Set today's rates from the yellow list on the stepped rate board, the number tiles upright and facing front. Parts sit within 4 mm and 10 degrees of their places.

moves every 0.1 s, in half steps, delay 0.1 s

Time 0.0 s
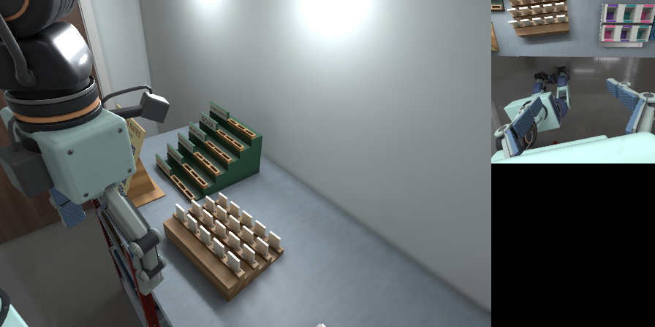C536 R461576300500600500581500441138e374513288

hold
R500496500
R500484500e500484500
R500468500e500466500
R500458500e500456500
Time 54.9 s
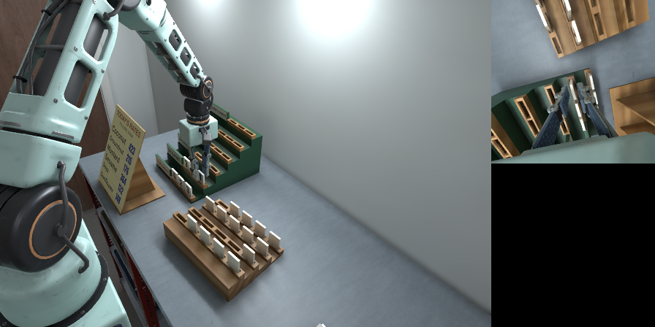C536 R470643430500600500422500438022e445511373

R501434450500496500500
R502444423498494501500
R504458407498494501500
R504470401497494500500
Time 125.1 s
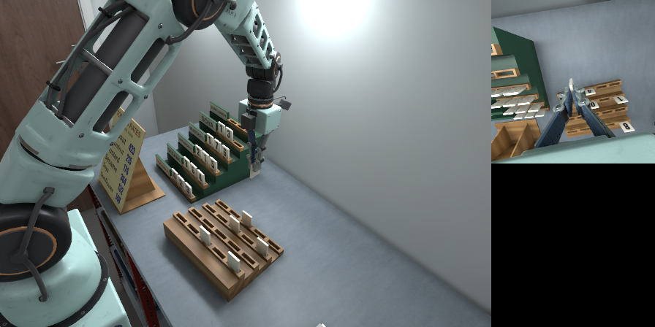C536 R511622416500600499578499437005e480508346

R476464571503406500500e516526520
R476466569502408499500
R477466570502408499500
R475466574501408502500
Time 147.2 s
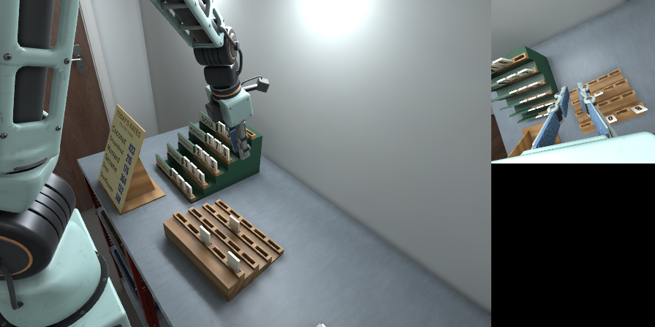C536 R500605398522595520540510409022e453486320

R495534393491592508500
R495538393491592508500
R495538393491592508500
R497540394492584506500
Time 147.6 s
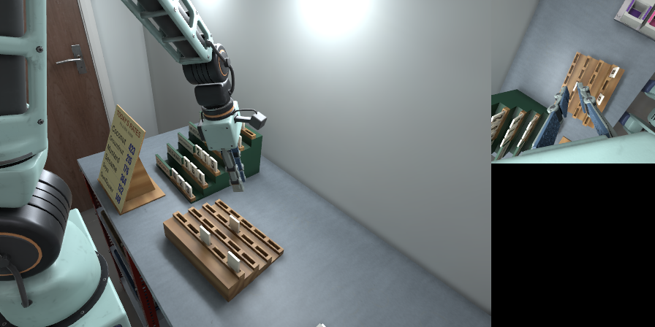C536 R499612378523597502480506402022e450485321

R496544397494572505500
R495544406495550504500
R495542421497528503500
R498536453498514501500
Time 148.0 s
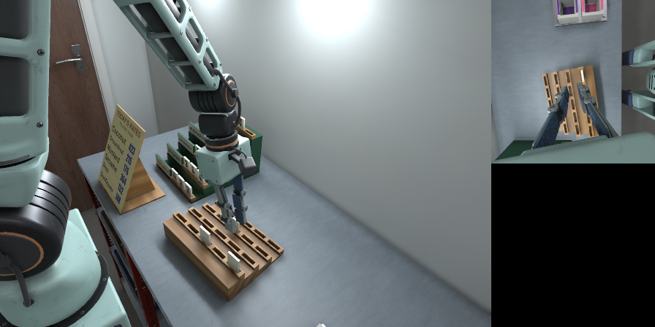C536 R498622353515598487432501427022e453486320

R499528480e527508501
R499518496e521508501
R500510500
hold
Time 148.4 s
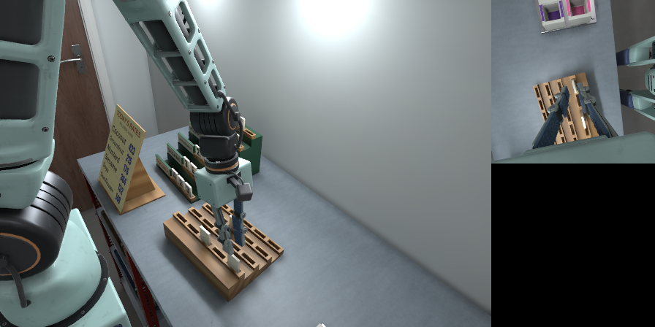C536 R498628349514598486429500430022e456487320

hold
hold
R497516500
R497534500
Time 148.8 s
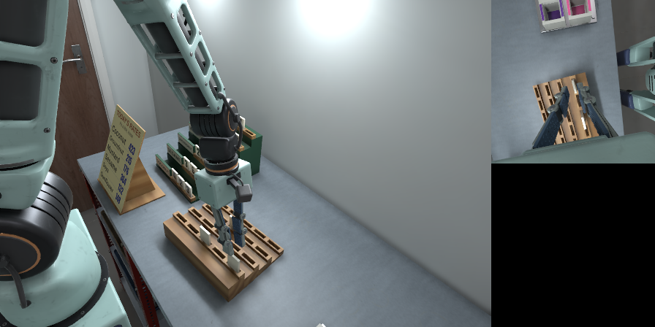C536 R498628349515598486429500430022e457487321

R499548498
R500550500
R500538500500498500500
R500522500500498500478
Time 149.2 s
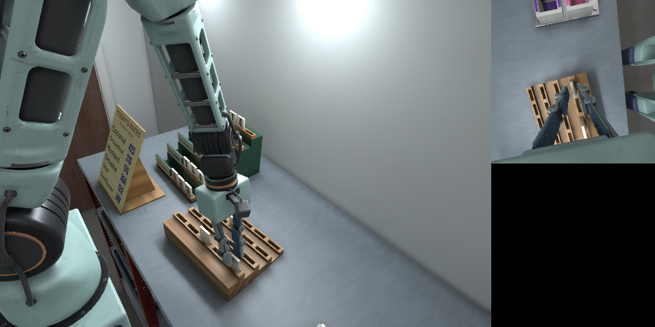C536 R498639349514598485429500430022e465491326

hold
R498502501
hold
hold
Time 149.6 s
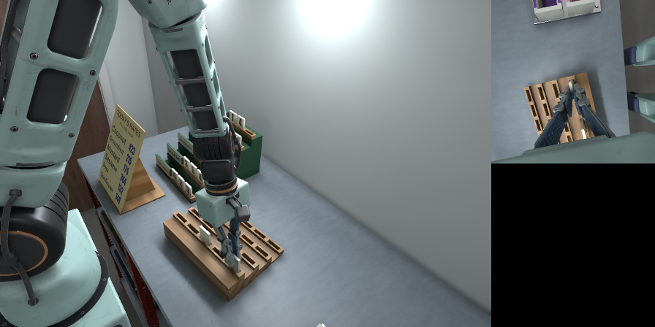C536 R498640349514598485429500429005e467493328

hold
R500498500
R502488499
R501474504
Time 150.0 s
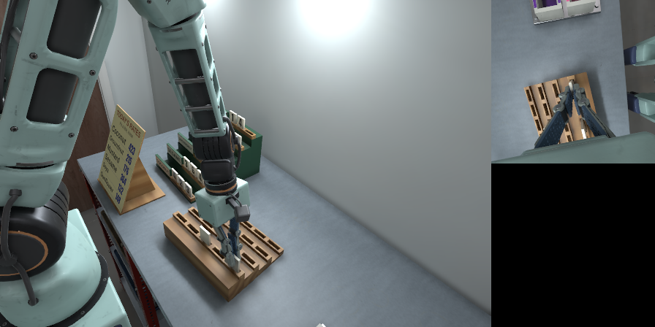C536 R498640349514598486429500429005e467493328

R503460526500496500500
R506454552500486500500
R508454576500466500500
R511458592500446500500
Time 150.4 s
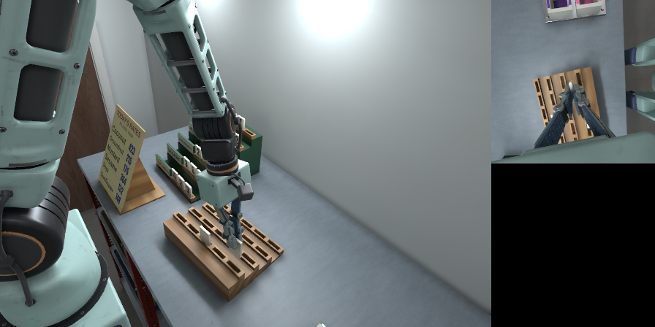C536 R499630359516598487439500421005e461490325

R511462596500428500500
R510466595500416500500e512504496
R511466592503410500500
R512466594503408500500
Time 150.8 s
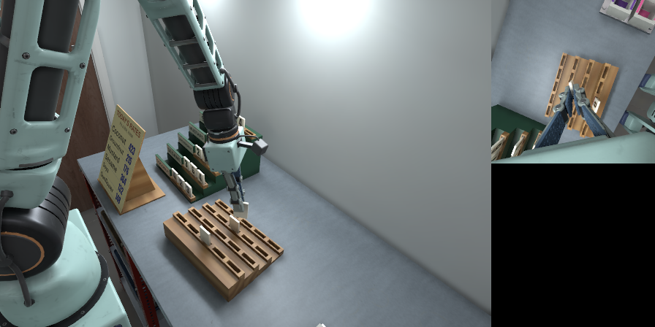C536 R501623377521598496486499401005e462490325

R510466595501408502500
R509468593500410500500
R509468593503410500500e556526493
R509468593503408500500e570538494
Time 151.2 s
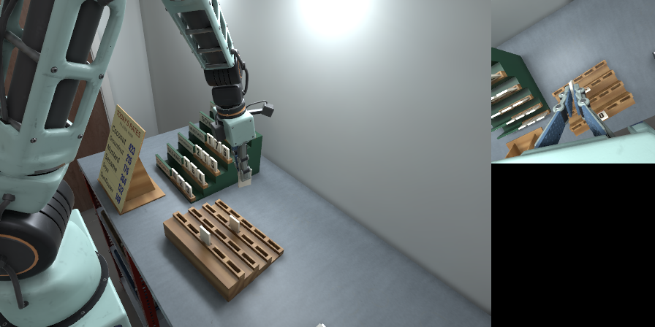C536 R503616398518598510552499414005e469493324

R512468594503410500500e577548502
R509470593502410499500e579558511
R507470595502408499500
R509470593502410499500
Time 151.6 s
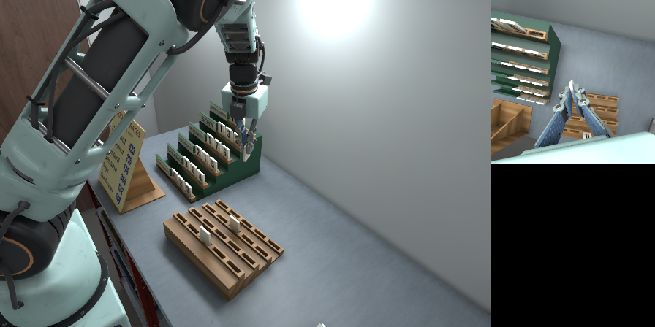C536 R505609418507598519594500467005e485503325

R510470595503410500500
R509474593502412499500
R510472598502416499500
R510474600502428499500
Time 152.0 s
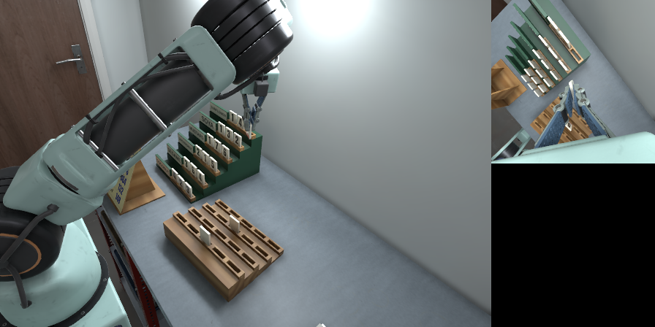C536 R507602439493598519594501533005e498520337

R511482592503450497500
R509490581503470497500
R505502550503488497500
R502512522
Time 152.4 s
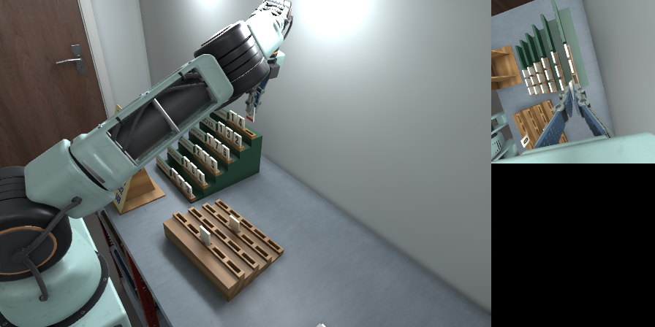C536 R509599457486598516578501562005e495536360

R504512505
R503508500
R501506502
R500504500
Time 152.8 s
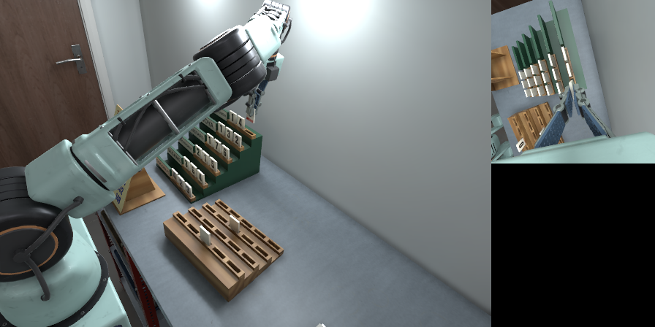C536 R509602459487598517578500562005e494538363

hold
hold
hold
R498518501e507510499
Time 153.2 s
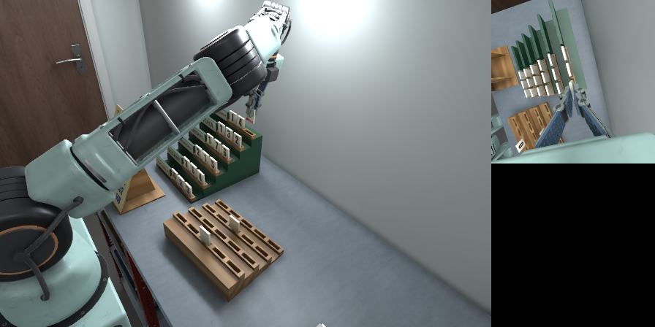C536 R509602459487598517578500562005e494538363

R497536500e513516497
R497542500
R499538498
R499532498
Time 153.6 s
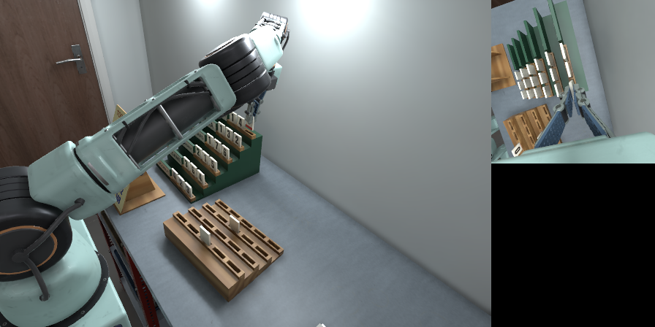C536 R509610459487598517578500562005e496541362

R500528500
R500520500
R500514500500500500516
hold
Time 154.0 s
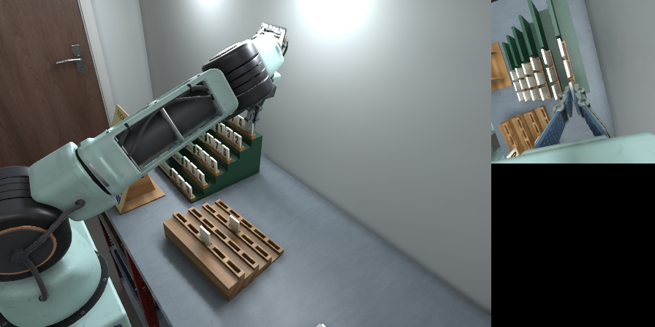C536 R509615459487598517578500562005e497543362

hold
hold
hold
R500490500
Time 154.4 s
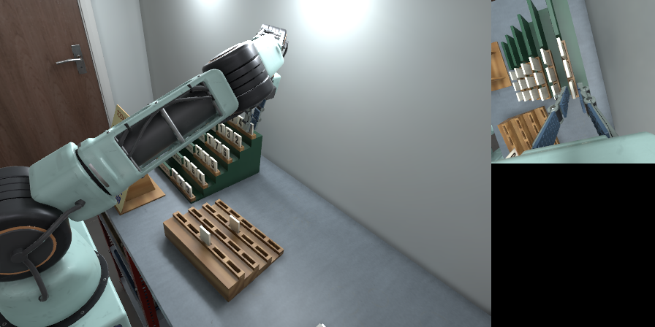C536 R509615459487598517578500562022e497543362

R500478500
R500460500
R495446497498500501540
R472444482498500501540
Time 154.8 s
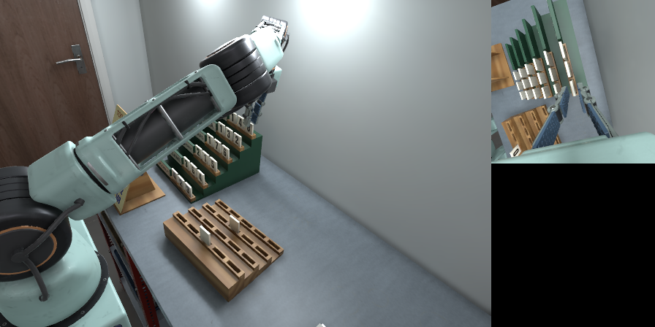C536 R508607458487598517578500562022e495539362

R449450466499500498540e505450455
R432466452500498500540
R425480445500498500540
R420488444498500501540
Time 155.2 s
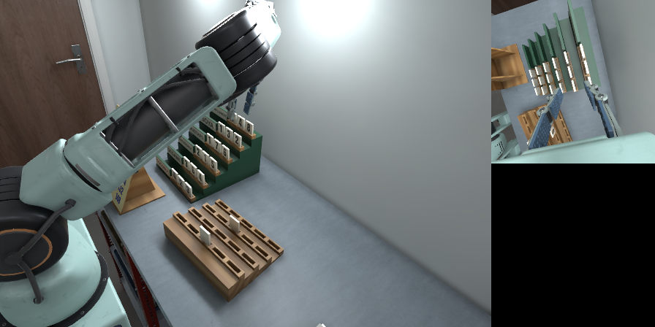C536 R495599449488598517578499563067e496527350

R418488443498500501540e495452447
R419488445498500501540e492456449
R422486445498500501540e486458455
R420486444498500501528
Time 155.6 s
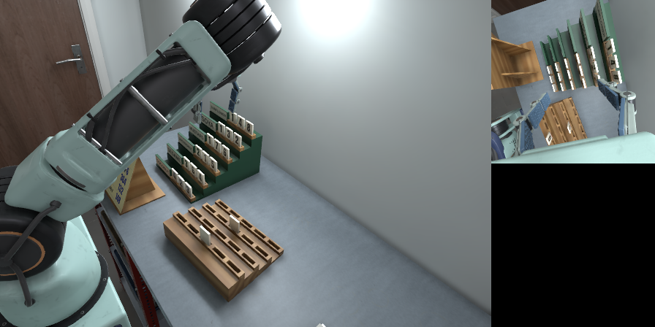C536 R477597437488598517578499562124e494516339

R423488447
R431490453
R443492461
R463494473
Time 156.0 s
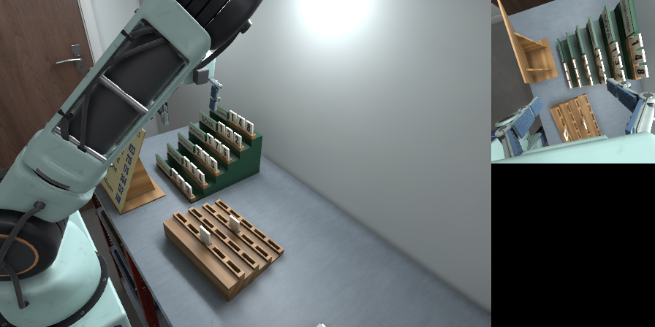C536 R462594427488598517578499562137e488508331

R479496484
R489500493
hold
R500500500
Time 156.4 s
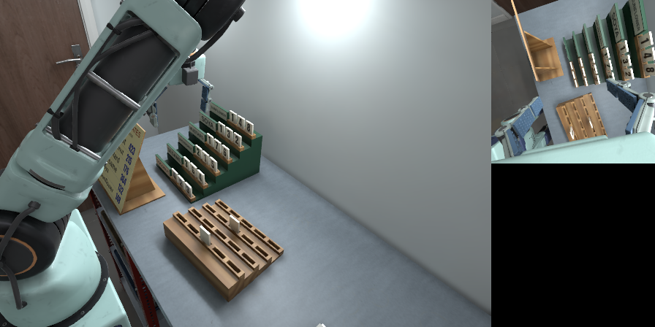C536 R459594425488598516578499562137e487506330

hold
hold
hold
hold
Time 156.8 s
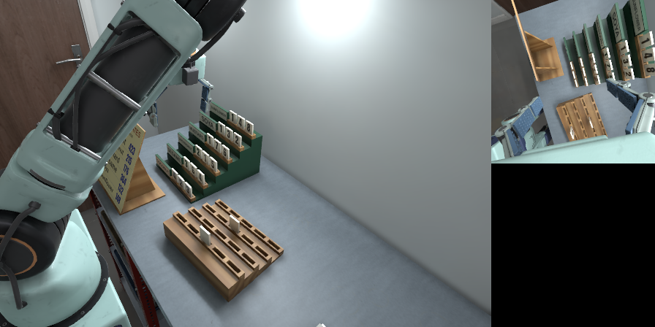C536 R459594425488598516578500562137e487506330

hold
hold
hold
hold
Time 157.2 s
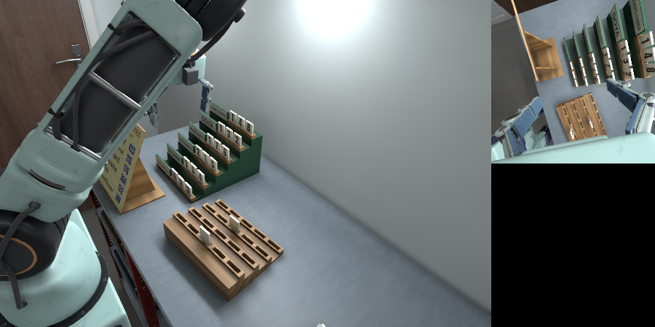C536 R459594425487598516578500562137e487506330

done
